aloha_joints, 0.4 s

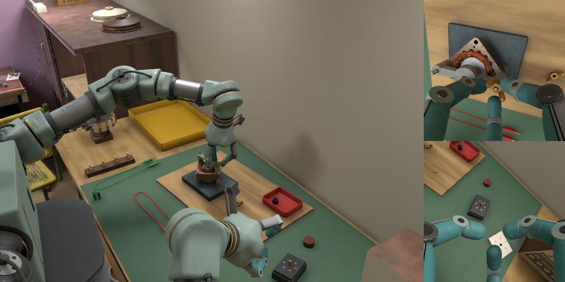R joints 60 62 -29 128 -137 95 -89, 518 -270 228, 71 34 -61, 42 -91 0, 24, tips 0 -20 133, 17 9 133, -17 10 133. L joints 107 14 -116 56 -108 112 -36, 619 180 120, -5 20 -98, 79 -58 -16, 18, tips 0 17 147, 13 -11 147, -14 -8 146. Torso joints 257. Base. Camera 201 -777 804, 34 79 -51, 91 -41 -4
[1.875, 0.240, -2.029, 0.977, -1.877, 1.949, -0.635, 0.13, 0.000, 0.017, 0.147, 0.013, -0.011, 0.147, -0.014, -0.008, 0.146, 1.047, 1.088, -0.514, 2.238, -2.393, 1.665, -1.548, 0.17, 0.000, -0.020, 0.133, 0.017, 0.009, 0.133, -0.017, 0.010, 0.133, 0.257, 0.000, 0.000, 0.000]

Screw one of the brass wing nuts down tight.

[1.900, 0.224, -2.092, 0.969, -1.797, 1.906, -1.672, 0.12, 0.000, 0.017, 0.147, 0.016, -0.006, 0.147, -0.014, -0.008, 0.147, 1.047, 1.089, -0.513, 2.237, -2.392, 1.664, -1.549, 0.17, 0.000, -0.020, 0.133, 0.018, 0.010, 0.133, -0.018, 0.010, 0.133, 0.257, 0.000, 0.000, 0.000]
